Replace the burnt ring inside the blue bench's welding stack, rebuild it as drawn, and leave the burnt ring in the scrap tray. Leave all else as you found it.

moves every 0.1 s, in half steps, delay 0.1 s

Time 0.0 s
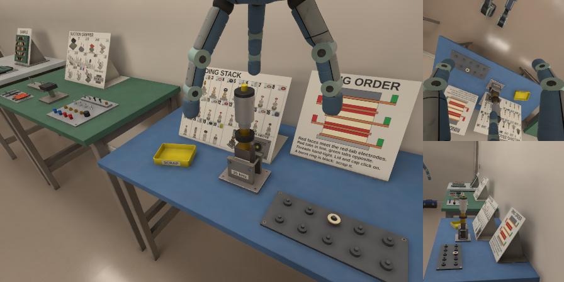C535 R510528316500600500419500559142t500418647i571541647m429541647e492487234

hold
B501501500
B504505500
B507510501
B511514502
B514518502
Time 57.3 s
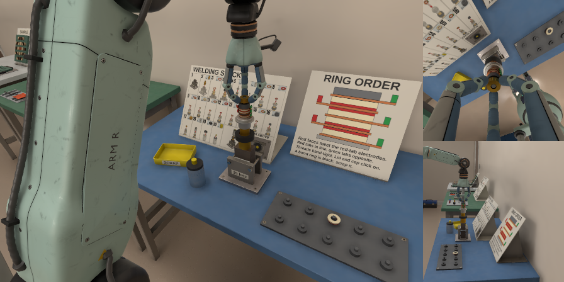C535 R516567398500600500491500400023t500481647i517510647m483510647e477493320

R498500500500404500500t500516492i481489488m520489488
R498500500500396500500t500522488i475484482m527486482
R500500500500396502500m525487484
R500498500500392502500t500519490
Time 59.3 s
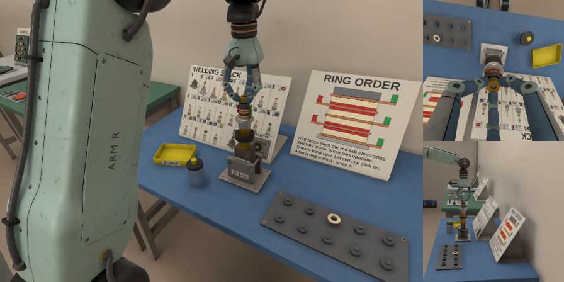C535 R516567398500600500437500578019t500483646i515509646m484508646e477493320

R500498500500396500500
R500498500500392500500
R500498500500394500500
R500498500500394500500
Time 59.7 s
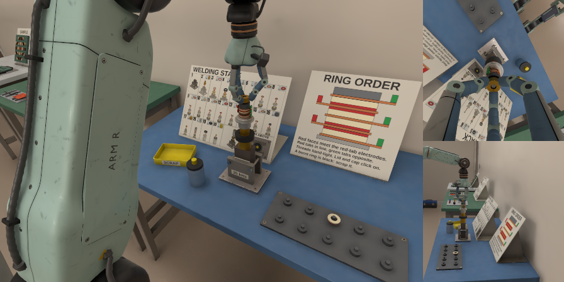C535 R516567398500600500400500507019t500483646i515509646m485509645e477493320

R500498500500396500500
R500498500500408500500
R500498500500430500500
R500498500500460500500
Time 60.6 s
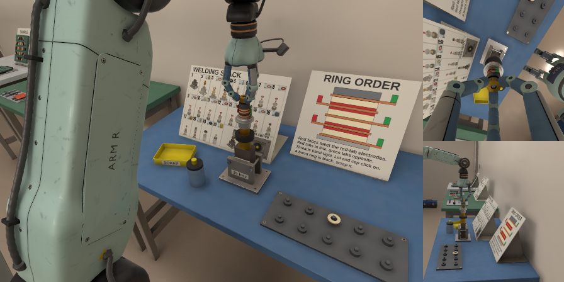C535 R516567398500600500435500424019t500483646i515509646m485509645e477493320

hold
hold
R500496500
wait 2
R500498500500502500500t500510496i488491493m513494494
R500498500500510500500t500499500i499500500m501500500
R500498500500530500500t500498500i502501500m498501500
R500498500500552500500t500496500i503502500m497502500
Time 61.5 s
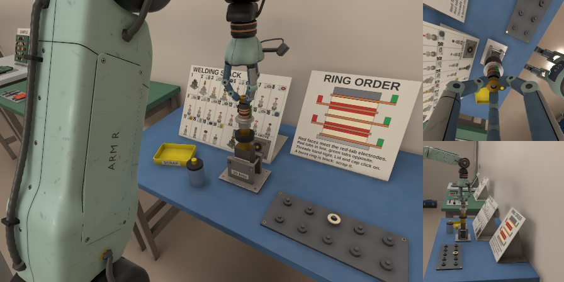C535 R516567398500600500430500428022t500481646i517510647m484510646e477493320

R500498500500578500500m497501499
R500500500500598500500
R500500500500604500500t500498500i502501500m498501500
R500500500500606500500t500498500i502501500m498501501
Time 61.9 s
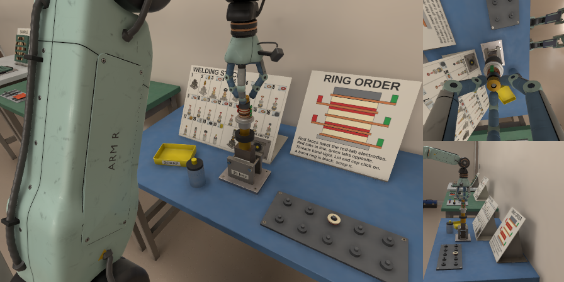C535 R516566398500600500401500483028t500478646i519511646m481511645e477493320

R500500500500606500500t500498500i502501500m498501501
R500502498500606500500
R500500500500606500500
R500500500500608500500t500499500i501500500
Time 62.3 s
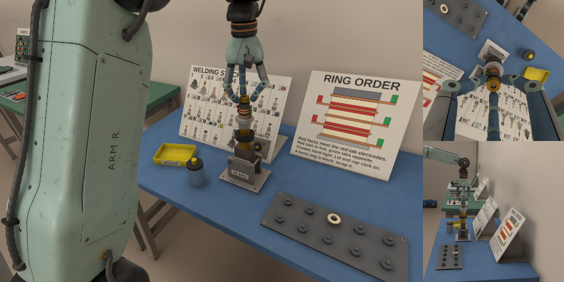C535 R516566398500600500419500559032t500476646i521512646m479512646e477493320

R500500500500608500500
R500500500500606500500m499500500
R500500500500606500500
R500500500500604500500
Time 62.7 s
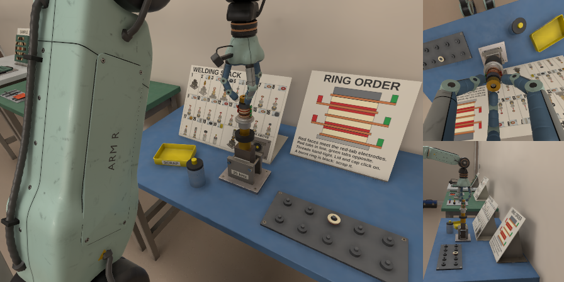C535 R516566398500600500498500600034t500475646i522512646m479512646e477493320

R500500500500606500500
R500500500500608500500
R500500500500606500500
R500500500500606500500
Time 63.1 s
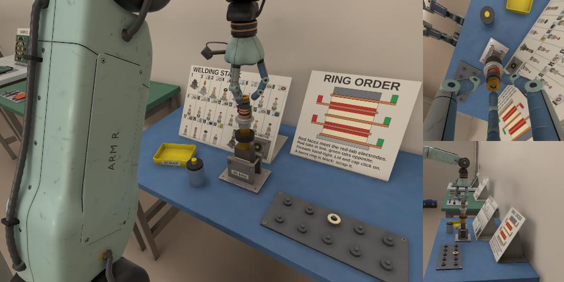C535 R516566398500600500564500577034t500475646i522512646m478512646e477493320

R500500500500606500500
R500500500500606500500
R500500500500604500500
R500500500500606500500
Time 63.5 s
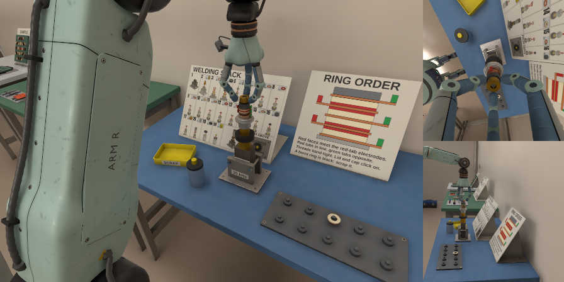C535 R516566398500600500600500497034t500475646i522512646m478512646e477493320

R500500500500606498500
R500500500500606498500
R500500500500608500500
R500500500500606500500
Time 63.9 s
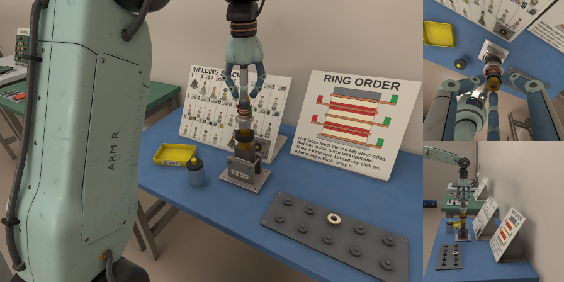C535 R516566398500600500574500432034t500475646i522512646m478512646e477493320

R500500500500606500500
R500500500500604500500
R500500500500592498500
R500500500500572498500
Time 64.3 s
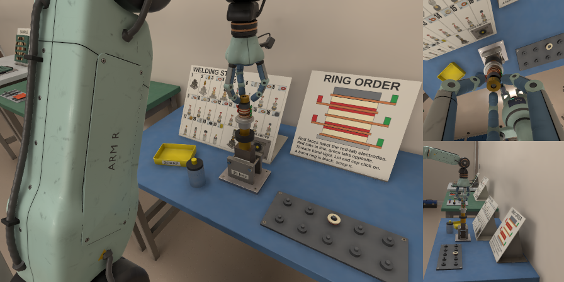C535 R516566398500600500504500400034t500475646i522512646m478512646e477493320

R500500500500540500500
hold
R500500500
R500500500500500500500
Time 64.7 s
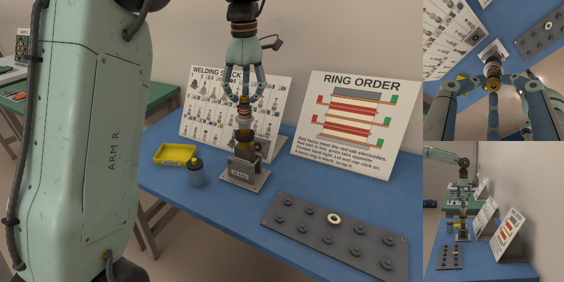C535 R516566398500600500478500402034t500475646i522512646m478512646e477493320

hold
Rt500504500i496498500m504498500
R500500500500496500500
R500500500500494500500i496498500
R500500500500494500500t500504500i496498500m504498500
R500500500500490500500i496498500m504498500
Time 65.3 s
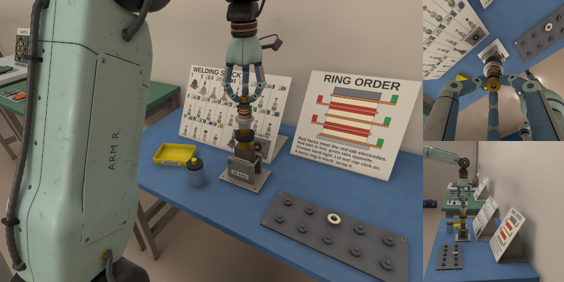C535 R516566398500600500481500402026t500479646i518510646m482510646e477493320

R500500500500472500500t500504500i496498500m504498500
R500500500500452500500t500502499i497498498m504498498
R500500500500426500500t500508496i489493494m511494494
R500500500500404500500t500513493i483489489m519490489
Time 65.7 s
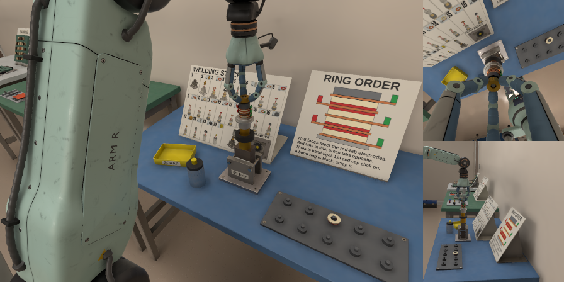C535 R516566398500600500509500400022t500481646i516510647m483509647e477493320

R500500500500396500500t500515493i481488488m520490488
R500498500500392500500
R500498500500394502500i482488489
R500498500500392502500
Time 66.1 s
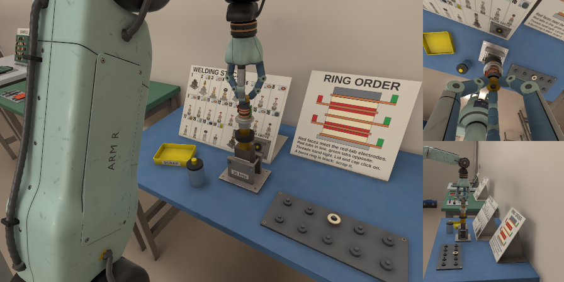C535 R516566398500600500577500436019t500482646i515509646m484508646e477493320

R500498500500392500500
R500498500500394500500
R500498500500394500500
R500498500500394500500
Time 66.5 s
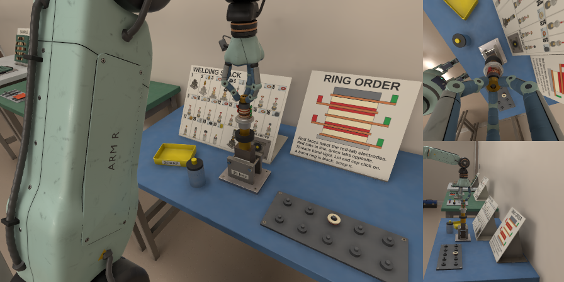C535 R516566398500600500599500512019t500482646i515509646m484508646e477493320

R500498500500394500500
R500498500500394502500
R500498500500394502500
R500498500500392500500
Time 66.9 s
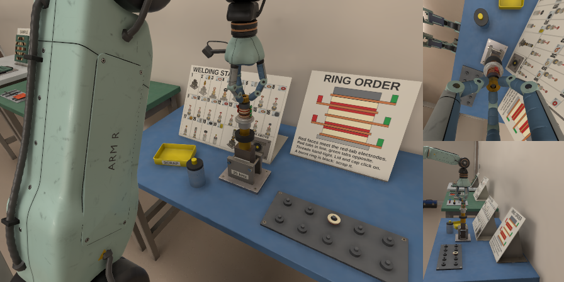C535 R516566398499600500560500580019t500482646i515509646m484508646e477493320

R500498500500392500500
R500498500500394500500t500514493i483488489m520492489
R500498500500394500500
R500498500500392500500
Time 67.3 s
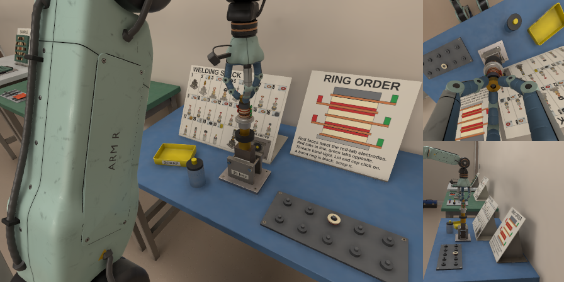C535 R516566398500600500483500598019t500482646i515509646m484509646e477493320

R500498500500394500500
R500498500500394500500
R500498500500394500500
R500498500500392500500
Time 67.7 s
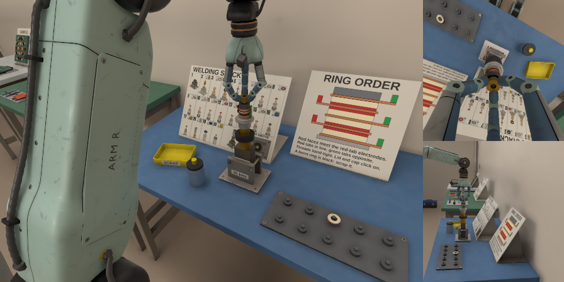C535 R516566398500600500417500555019t500482646i516508646m485509646e477493320

R500498500500394500500i481490489m518490490
R500498500500396500500
R500498500500396500500
R500498500500396500500
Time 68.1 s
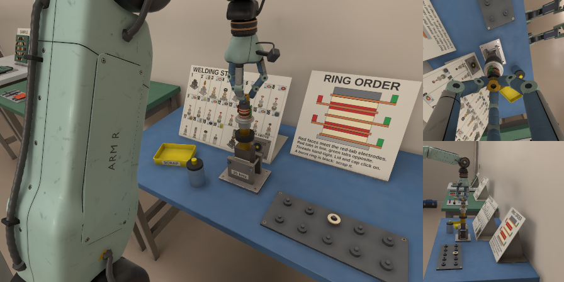C535 R516566398500600500403500477019t500482646i516508646m485509646e477493320

R500498500500410500500
R500498500500430500500
R500498500500458500500
Rm517489490
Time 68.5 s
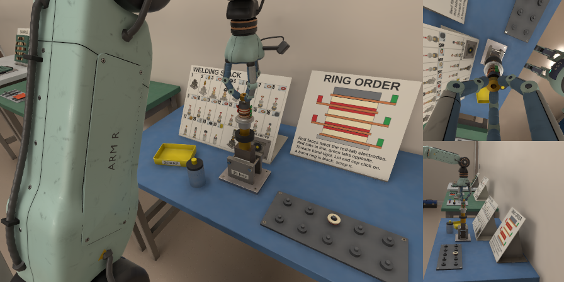C535 R516565398500600500433500425019t500482646i516508646m485509646e477493320

Rt500512494i484491491m514491492
Rt500510496i487493494m512493494
hold
Rt500510495i487493493
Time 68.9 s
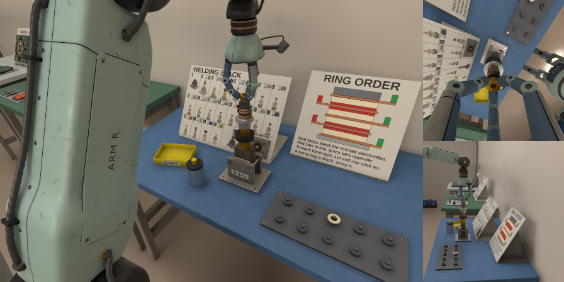C535 R516565398500600500435500424020t500482646i516508646m485509646e477493320

hold
hold
hold
hold
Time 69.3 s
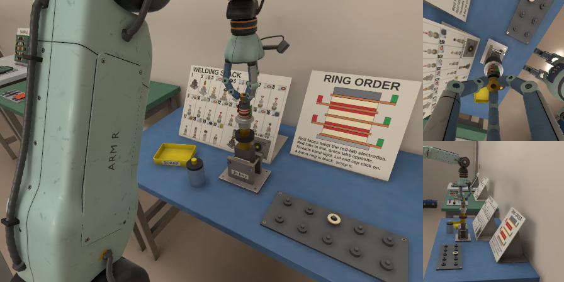C535 R516565398500600500435500424020t500482646i516509646m485509646e477493320

R500502500
hold
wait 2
R500486498
R502472498500502500500
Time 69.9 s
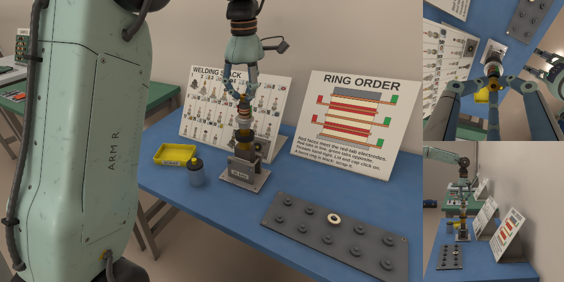C535 R516566398500600500435500424020t500482646i516509646m485509646e477493320

R514464493500512500500
R533464486500528500500
R557482473500548500500
R578502464500564500500
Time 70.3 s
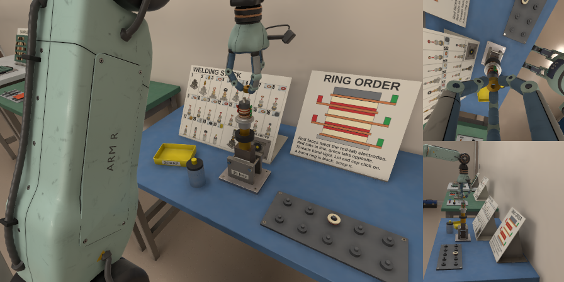C535 R519558396500600500427500431020t500482646i516509646m485509646e477493320

R592514459500576500500i485493492m513491493
R594520459500578500500t500512494i483491491m515490491
R588532459498578500500t500514493i482490489m517489490
R586546460498578498500i481489489m518490489
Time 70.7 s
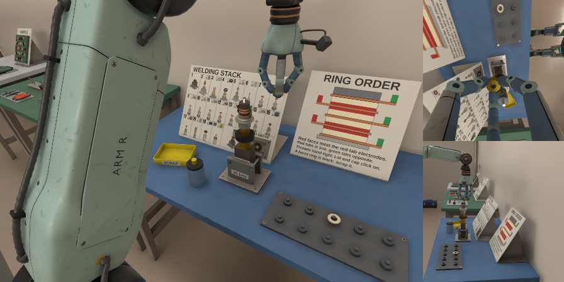C535 R538561388499600500402500478020t500482646i515509646m484508646e484495320

R574560468500572498500
R564576469500566498500
R549588477498554498500
R539598482500548498500
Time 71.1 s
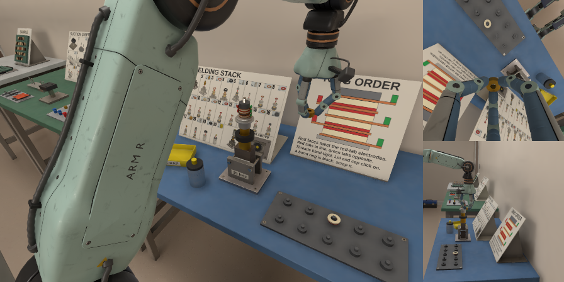C535 R556576379500600500408500539019t500482646i515509646m485508646e494500322

R531598486500544498500
R529602485500544500500
R529602487500542500500
R529602487500540498500
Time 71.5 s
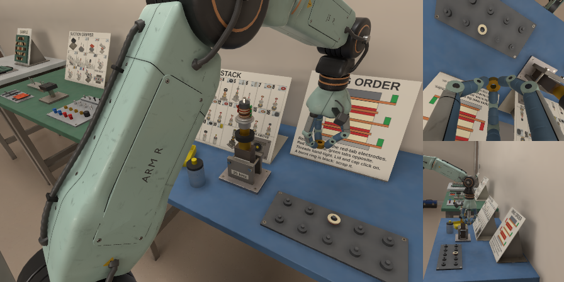C535 R563596377499600500423500564019t500482646i515509646m485508646e500505324

R529598487500540498500
R527600485500540500500
R523598489500532498500
R516588495500522498500
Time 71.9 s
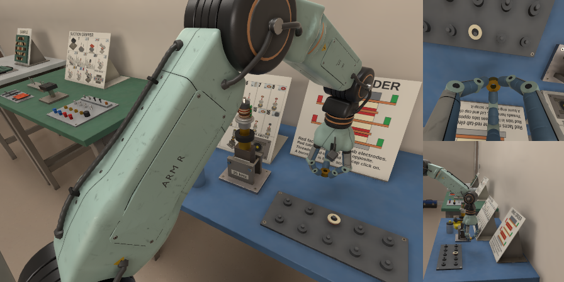C535 R570621373499600500449500586019t500482646i515509646m485508646e510517329

R506566496
R502544498
R500530500
R500518500
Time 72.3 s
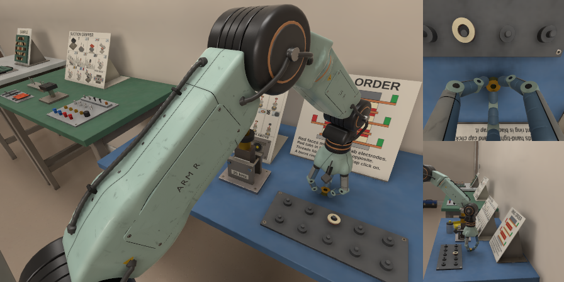C535 R571635373499600500455500590019t500482646i515509646m485508646e514522331

R500510500
hold
hold
hold
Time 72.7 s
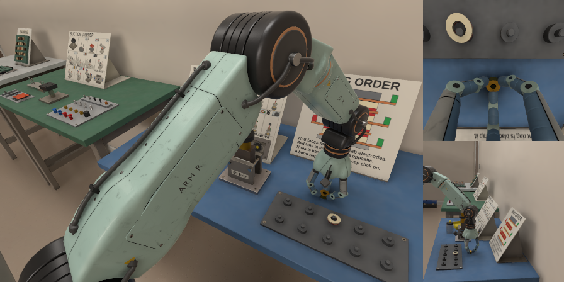C535 R571637373500600500455500589019t500482646i515509646m485508646e514523332

hold
Rt500508497i491494496m510495496
R500498500t500500499i499500500m501500500
Rt500498500i502501500m498501500
R500496500t500496500i503502500m497502500
R500488500t500492500i507504499m493504499
R500474500t500492501i507504500m493504500
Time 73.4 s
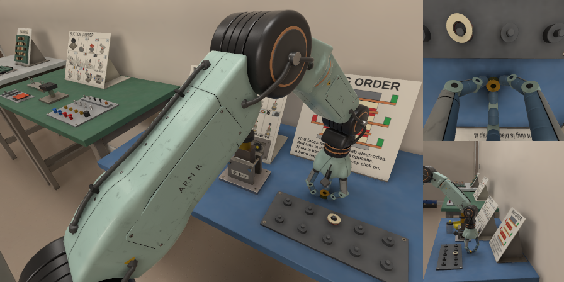C535 R571636373500600500455500589026t500479646i518510646m482510646e514522331

R498446500500502500500t500495500
R494420502t500498501
R486404507500502500500
R477396511500504500500
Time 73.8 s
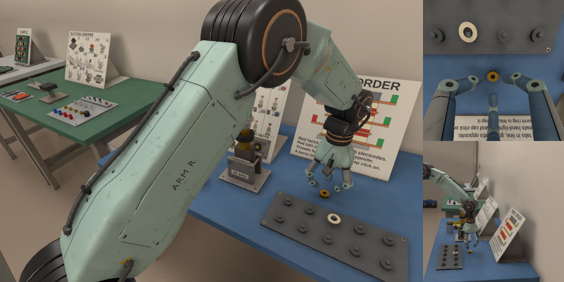C535 R570625373500600500456500590039t500472646i524513646m476513646e510517329

R473396513500504500500
R469394514500504502500
R469398514500504502500
R469398514500506500500
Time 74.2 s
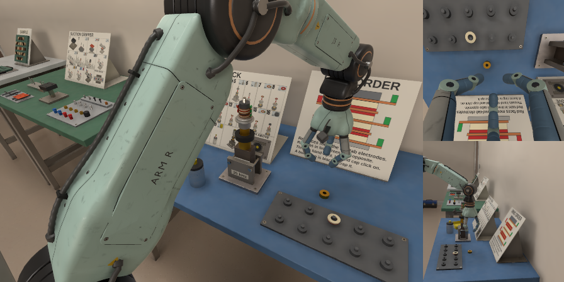C535 R565601376500600500459500591040t500472647i524514646m476514646e501507325

R467398516
R465400516498504502500
R457406520498506502500
R445414527500506502500
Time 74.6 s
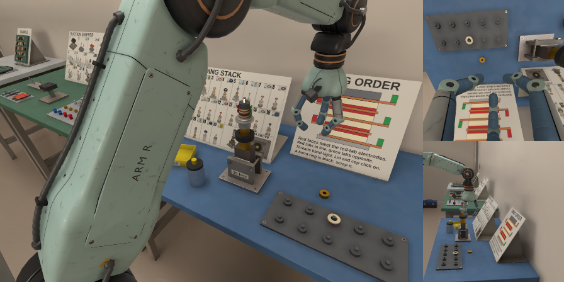C535 R556576379500600500463500593040t500472647i524514646m476514646e492499321

R430428532
R418444538500504500500
R412460541500504500500
R406474543500504502500
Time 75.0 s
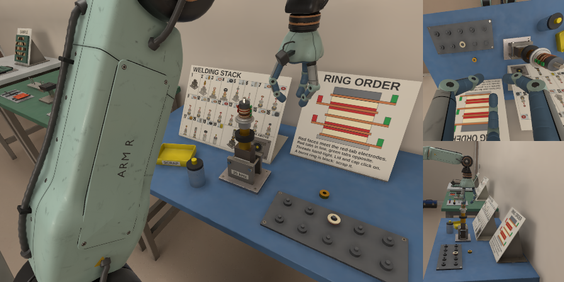C535 R542562386500600500466500594040t500472647i524514646m476514646e485495320

R406484543
R412490539500502502500
R430508532
R455528522
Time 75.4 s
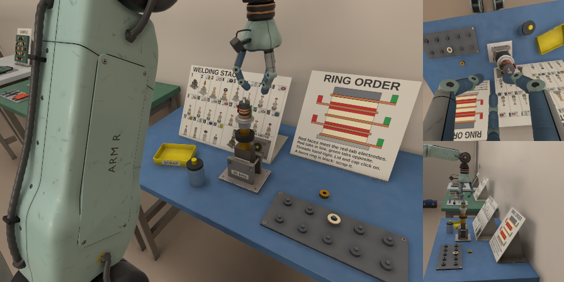C535 R522558395500600500468500595040t500472647i524514646m476514646e478493319

R479546511
R494556504502502500500
R500546500
R500528500
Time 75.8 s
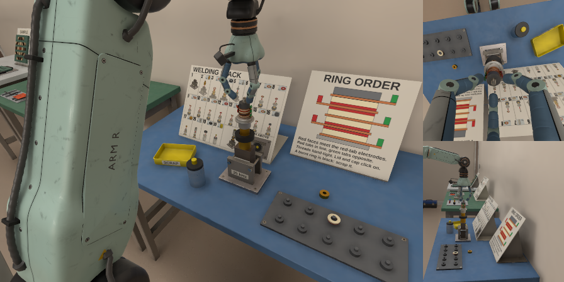C535 R516568398500600500469500595040t500472647i524514646m476514646e477493321

R500514500
hold
hold
hold
